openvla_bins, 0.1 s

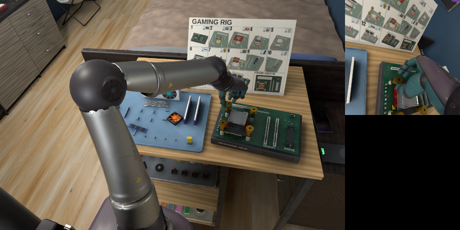R 200 -50 907, 7 68 72, 73 -53 43, 27, tips 14 26 124, 25 68 126, 5 68 125, -10 42 58, -22 41 52. Base. Camera 774, -8 -68 -73

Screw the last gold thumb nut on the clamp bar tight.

128 128 127 124 108 106 74 128 128 128 128 128 128 128 128 128 128 126 130 129 127 129 128 128 128
